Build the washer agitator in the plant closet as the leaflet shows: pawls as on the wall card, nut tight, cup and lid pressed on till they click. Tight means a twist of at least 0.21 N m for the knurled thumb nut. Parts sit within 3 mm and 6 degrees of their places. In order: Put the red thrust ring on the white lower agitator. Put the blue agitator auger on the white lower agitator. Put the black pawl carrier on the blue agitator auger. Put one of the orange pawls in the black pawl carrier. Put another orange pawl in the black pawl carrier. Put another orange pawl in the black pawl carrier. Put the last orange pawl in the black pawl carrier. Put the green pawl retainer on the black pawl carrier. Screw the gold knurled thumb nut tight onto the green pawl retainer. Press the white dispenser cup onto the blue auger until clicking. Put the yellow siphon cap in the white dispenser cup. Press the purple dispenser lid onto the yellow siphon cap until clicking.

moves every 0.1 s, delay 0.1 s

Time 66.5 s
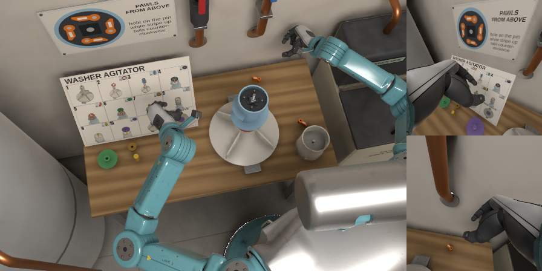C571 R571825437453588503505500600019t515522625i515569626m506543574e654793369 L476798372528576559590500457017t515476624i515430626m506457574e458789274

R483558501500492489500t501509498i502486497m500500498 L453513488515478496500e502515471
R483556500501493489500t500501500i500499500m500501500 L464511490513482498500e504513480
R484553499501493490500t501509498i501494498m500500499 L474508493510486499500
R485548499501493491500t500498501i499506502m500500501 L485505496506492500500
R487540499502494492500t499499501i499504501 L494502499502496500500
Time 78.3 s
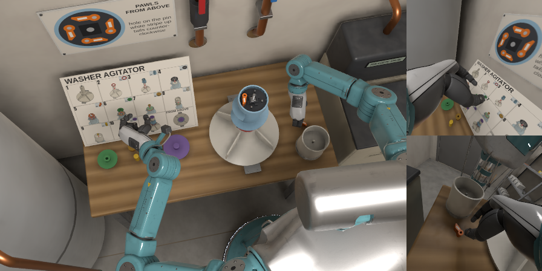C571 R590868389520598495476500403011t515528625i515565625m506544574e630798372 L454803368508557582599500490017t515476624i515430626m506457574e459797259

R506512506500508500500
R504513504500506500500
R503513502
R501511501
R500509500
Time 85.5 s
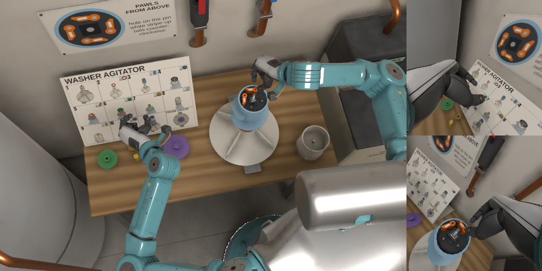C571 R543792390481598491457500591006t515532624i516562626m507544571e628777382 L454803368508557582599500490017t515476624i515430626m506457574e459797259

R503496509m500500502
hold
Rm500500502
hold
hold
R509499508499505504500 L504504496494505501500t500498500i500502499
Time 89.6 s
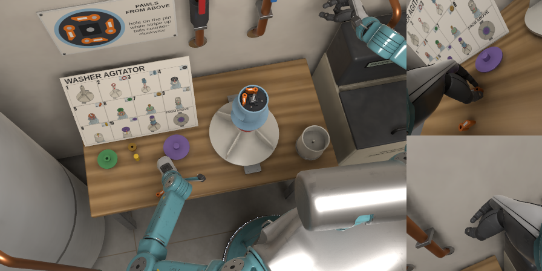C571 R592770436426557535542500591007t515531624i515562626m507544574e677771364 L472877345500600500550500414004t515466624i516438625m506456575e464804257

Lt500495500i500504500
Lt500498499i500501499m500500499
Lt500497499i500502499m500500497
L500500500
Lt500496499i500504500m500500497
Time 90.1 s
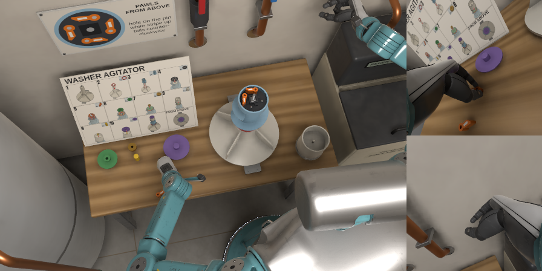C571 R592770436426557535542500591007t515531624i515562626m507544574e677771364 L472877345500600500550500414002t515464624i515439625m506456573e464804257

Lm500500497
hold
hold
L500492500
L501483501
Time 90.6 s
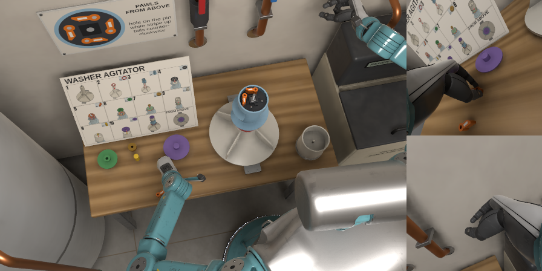C571 R592770436426557535542500591007t515531624i515562626m507544574e677771364 L472877345500600500550500414001t515464624i515439626m507456570e464804257

L507474505500503500500e492489503
L515470509500506500500e492488507
L523462513500509500500
L530455516499511499500
L533450517499513499500
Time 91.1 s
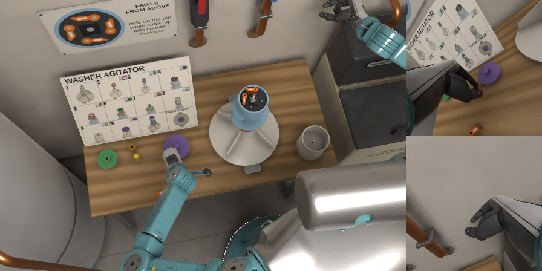C571 R592770436426557535542500591007t515531624i515562626m507544574e677771364 L480861349500600500542500409001t515464624i515439626m507456569e461800259

L534449516500515500500
L534448514500516500500
L534447513500517500500e495480526
L535446512500518500500
L535445511500519499500
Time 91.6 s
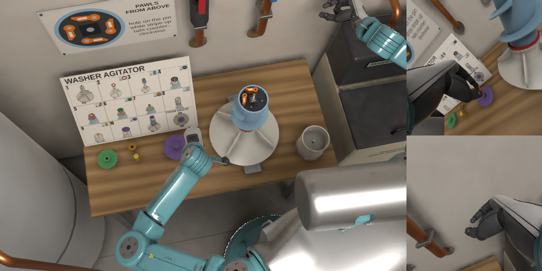C571 R592770436426557535542500591007t515531624i515562626m507544574e677771364 L498833356500600500514500401001t515464624i515439626m507456569e459792271

L535446509499521499500
L535448508499522500500
L536449509500524500500
L538451510500528499500
L541455513500532499500
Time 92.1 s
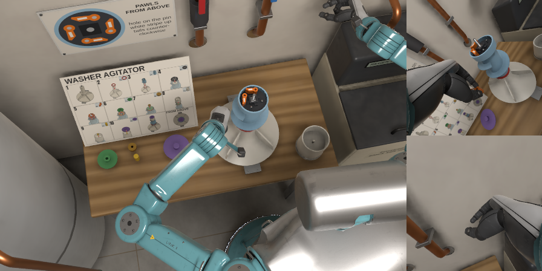C571 R592770436426557535542500591007t515531624i515562626m507544574e677771364 L517805361500600500474500404001t515464624i515439626m507456569e460780287

L543461517500534499500
L543471523500535500500
L542482527500534500500
L536493528500529499500
L529501527501523499500
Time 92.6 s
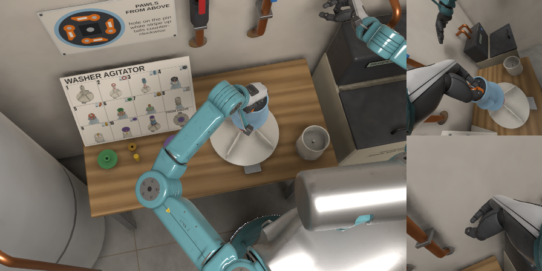C571 R592770436426557535542500591007t515531624i515562626m507544574e677771364 L539789371500600499423500436001t515464624i515439626m507456569e474769307

L520504521501516500500
L513504515501510500500
L506503508501505500500
hold
L500500500
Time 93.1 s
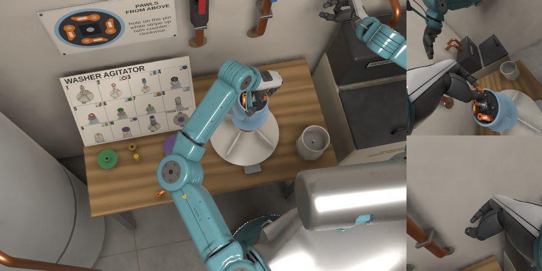C571 R592770436426557535542500591007t515531624i515562626m507544574e677771364 L548791379500600500411500455001t515464624i515439626m507456569e487767316

hold
hold
L499505501500498500500
L498510502500497500500
L498512502500497501500
L499511502
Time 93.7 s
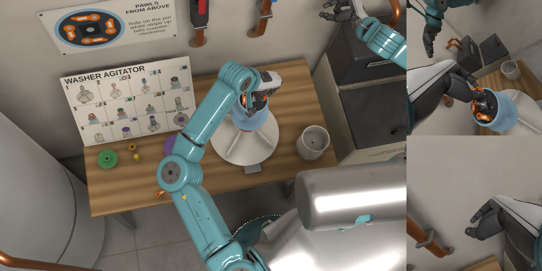C571 R592770436426557535542500591007t515531624i515562626m507544574e677771364 L547793380500600500412500453001t515464624i515439626m507456569e487769316

L500509501500499500500
L500507500
L499506500
L499506500
L500505500
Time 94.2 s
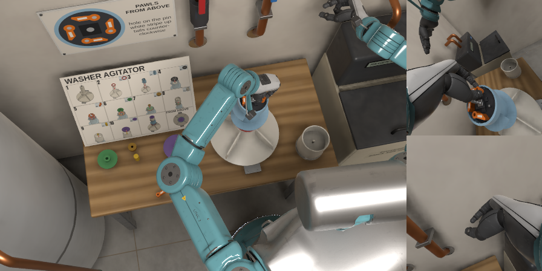C571 R592770436426557535542500591007t515531624i515562626m507544574e677771364 L547797380500600500413500451001t515464624i515439626m507456569e486771315

L501505500
L501505501
L500504502
L500503501
hold
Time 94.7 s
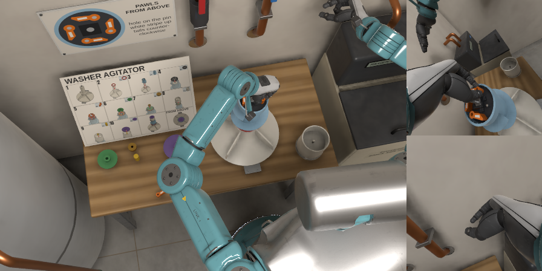C571 R592770436426557535542500591007t515531624i515562626m507544574e677771364 L547800381500600500413500451001t515464624i515439626m507456569e487772315

L500500500
hold
hold
L501500500500499500500t500498499i500502499
Lt500499500i500501500e498496500
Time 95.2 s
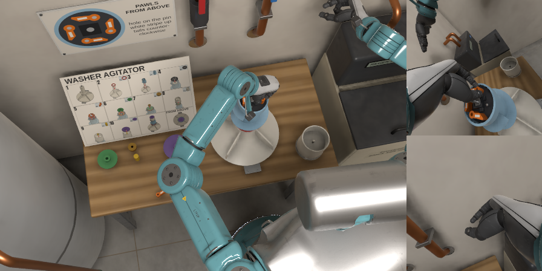C571 R592770436426557535542500591007t515531624i515562626m507544574e677771364 L547800381500600500413500451001t515464624i515439626m507456569e487773315

Lt500501500i500499500
L500499500500501500500t500502500i500498500
L501495500t500502500i500497500
L501489500
L500482500t500502500i499499500m500500501
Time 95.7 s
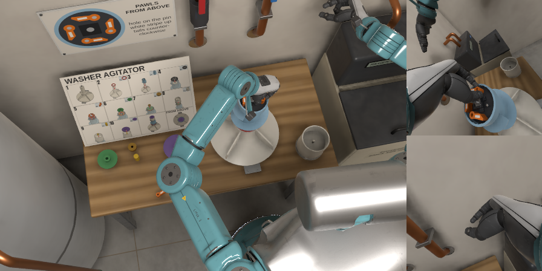C571 R592770436426557535542500591007t515531624i515562626m507544574e677771364 L547800381500600500413500451004t515466625i515438626m507456569e486771315

L500478502i500501500m500500502
L500480508i500502500
L500486514m500500502
L500491515m500500502
L499495512e508488506
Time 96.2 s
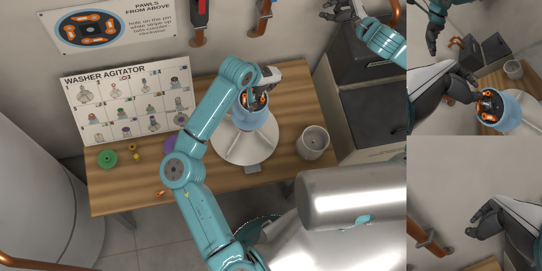C571 R592770436426557535542500591007t515531624i515562626m507544574e677771364 L547791383500600500413500451006t515468625i515437626m507456571e489765318

L499497507m500500502
hold
hold
hold
L488498499499496500500t501504500i500497500
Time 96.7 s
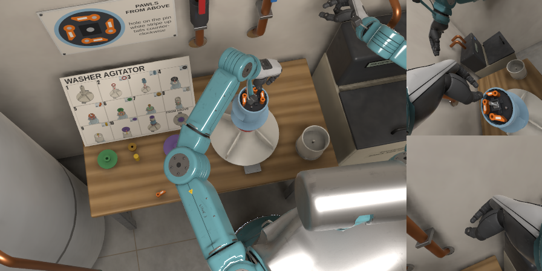C571 R592770436426557535542500591007t515531624i515562626m507544574e677771364 L547789387500600500413500451006t515468625i515438626m507456574e492762319

L474496497498491499500
L459498493498486498500
L450505488497483497500t500501500
L446514483497480497500
L447522479497479497500e459517463
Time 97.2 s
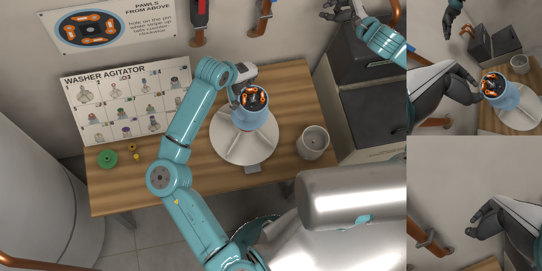C571 R592770436426557535542500591007t515531624i515562626m507544574e677771364 L529789384503600497426500433011t515472625i515435626m507456574e480764313

L450529475497480497500e462518459
L453534473497480497500
L455539472497480496500
L458541471498480496500
L461542471498481496500
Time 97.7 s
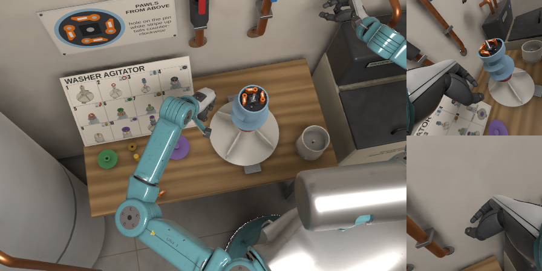C571 R592770436426557535542500591007t515531624i515562626m507544574e677771363 L506804372510599494452500412011t515472625i515435626m507456574e461775291

L464543470498481497500
L466544470499481497500
L467544470499480496500
L467545469499479495500
L468546467500478495500
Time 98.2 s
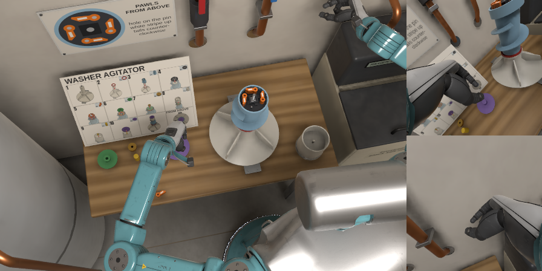C571 R592770436426557535542500591007t515531624i515562626m507544574e677771363 L485829355520598498490500400011t515472625i515435626m507456574e453785265

L469547466500477496500
L470547465501476496500
L471546465501474495500
L472544464502472495500
L473541464503469495500
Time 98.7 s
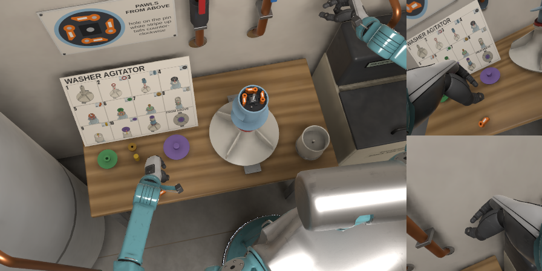C571 R592770436426557535542500591007t515531624i515562626m507544574e677771363 L469854338528596510534500406011t515472625i515435626m507456574e454789242

L475536465504468494500
L481527472504471495500e515513475
L486518479503476497500
L491510487502483498500
L495505492502488499500
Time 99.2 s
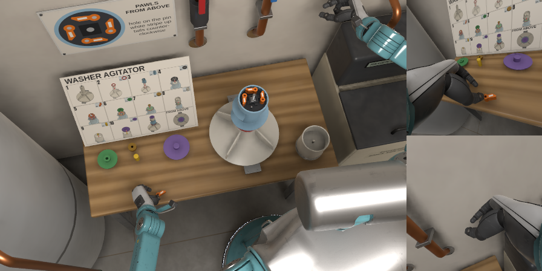C571 R592770436426557535542500591007t515531624i515562626m507544574e677771364 L458868324526592529575499434011t515472625i515435626m507456574e461795227

L498502497
L499501499500498500500
hold
hold
L505503502500499500500
L510506505500498501500
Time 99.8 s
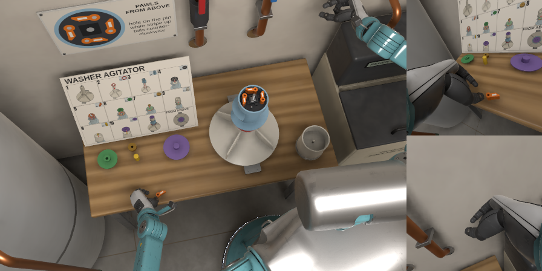C571 R592770436426557535542500591007t515531624i515562626m507544574e677771364 L457869322525591532580500440011t515472625i515435626m507456574e463797225

L512509506500498501500
L511510505
L507512504500499500500
L504513502
L502511501
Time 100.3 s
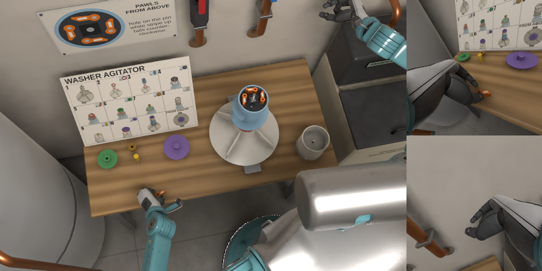C571 R592770436426557535542500591007t515531624i515562626m507544574e677771364 L462874325523592533581500442011t515472625i515435626m507456574e467803227

L500508500
L500504500
hold
hold
Lt500496500i500504500
Lt500494500i501507500
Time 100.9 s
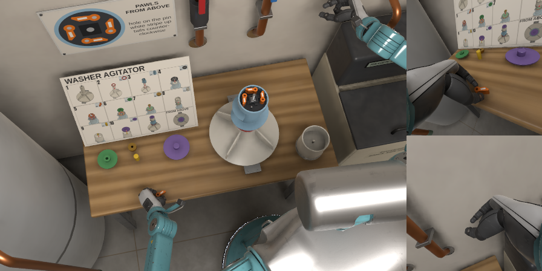C571 R592770436426557535542500591007t515531624i515562626m507544574e677771364 L463877325523592533581500442011t515472625i515435626m507456574e469806227

hold
Lt500495500i501507500
Lt500499499i500503499
Lt500496499i500505498m500500498
Lm500500497
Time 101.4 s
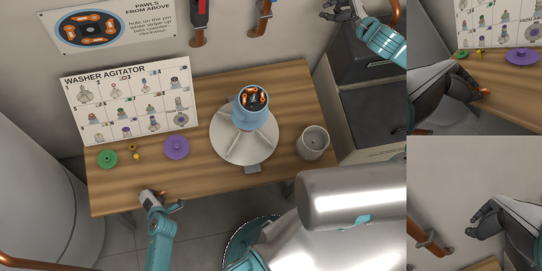C571 R592770436426557535542500591007t515531624i515562626m507544574e677771364 L462877325523592533581500442003t515467625i516442626m507456574e469805227

Lt500494499i500505499
Li501505499m500500497
hold
hold
L500492500
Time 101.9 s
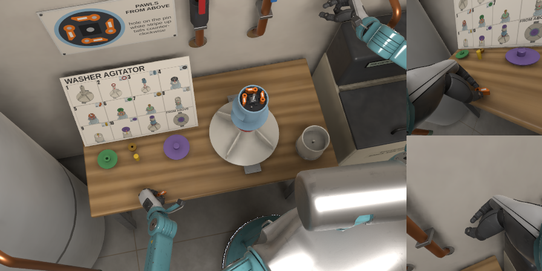C571 R592770436426557535542500591007t515531624i515562626m507544574e677771364 L462877325523592533581500442003t515467625i516442626m507456570e469806227

L501482501
L504475508500502500500
L508470516500504500500
L514462525500505500500e487491515
L519456530500507500500
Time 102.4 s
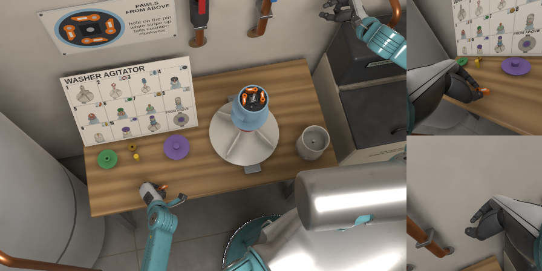C571 R592770436426557535542500591007t515531624i515562626m507544574e677771364 L465866329524592532579500439003t515467625i516442626m507456570e466802228

L524452532500508500500
L527452531500507499500
L529451531500507499500
L531451530500507500500
L533451528500507500500
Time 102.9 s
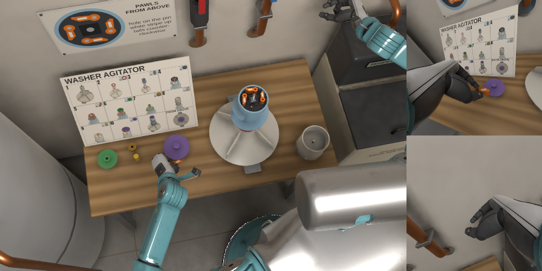C571 R592770436426557535542500591007t515531624i515562626m507544574e677771364 L479840345528591529571500430003t515467625i516442626m507456570e462801242

L534453527500507500500e499499545
L535454526500506500500
L537455526500506500500
R500500500 L540456525500506499500
L542457524500506500500
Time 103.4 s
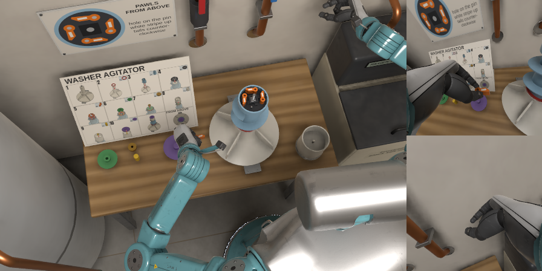C571 R592770436426557535542500591007t515531624i515562626m507544574e677771364 L498816359531592526562501422003t515467625i516442626m507456570e463801266

L543460522500506500500
L545463522500506500500e519483552
L547467521500506500500e523481549
L548471520500506500500e526481545
L545480517500505499500e520478536
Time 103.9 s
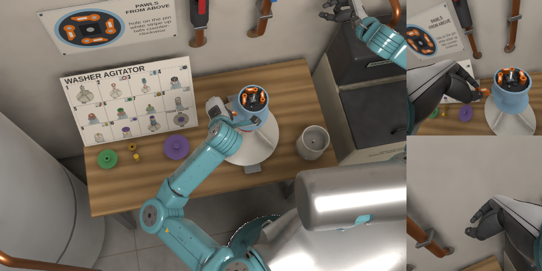C571 R592770436426557535542500591007t515531624i515562626m507544574e677771364 L522796370534592522554500416003t515467625i516442626m507456570e473794294

L539488513500504499500e511474526
L529494509501503500500e505477517
L520498506501503500500e502483511
L510500503e501491505
L503500502e500497501
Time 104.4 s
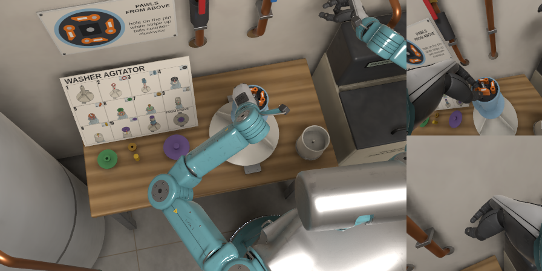C571 R592770436426557535542500591007t515531624i515562626m507544574e677771364 L538792375535592520548500412003t515467625i516442626m507456570e480783307

hold
hold
hold
L499503500500498500500e499498500
L498506500500496500500e498497500
L498508500500495500500e497497499
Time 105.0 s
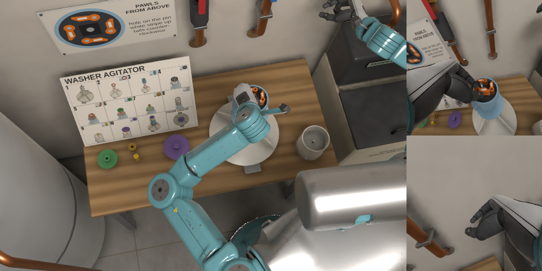C571 R592770436426557535542500591007t515531624i515562626m507544574e677771364 L539792375535591520549500413003t515467625i516442626m507456570e480782307

L499508500500496499500e497497499
L499508501500497499500
L499509500500499500500
L500508500
L500506500t502495499
